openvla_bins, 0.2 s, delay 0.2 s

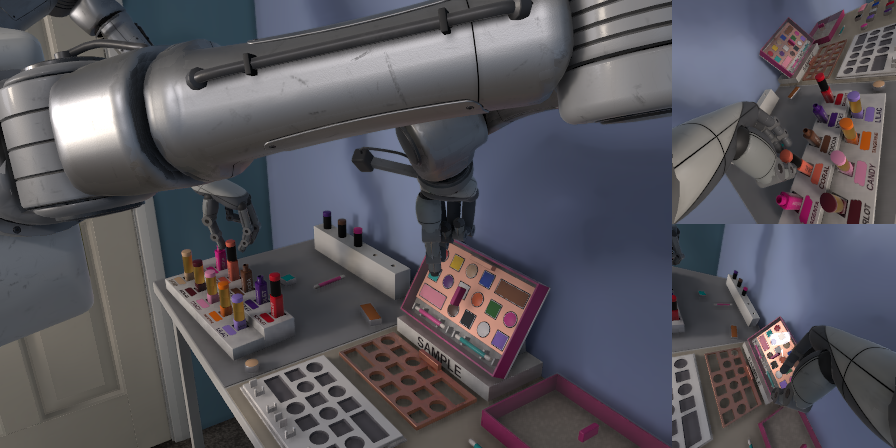R 138 46 809, 2 92 39, 37 -37 85, 14, tips 15 30 134, 16 72 136, 7 47 80, -11 43 71. L -206 37 1188, 3 92 40, -99 -1 10, 25, tips 15 -30 134, 25 -72 135, 6 -72 135, -11 -45 65. Camera 614, -3 -92 -39

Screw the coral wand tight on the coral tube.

127 128 128 128 128 128 33 128 128 128 128 128 128 128 128 128 128 128 128 127 128 128 126 61 99 63 128 128 128 128 128 128 128 129 128 128 128 129
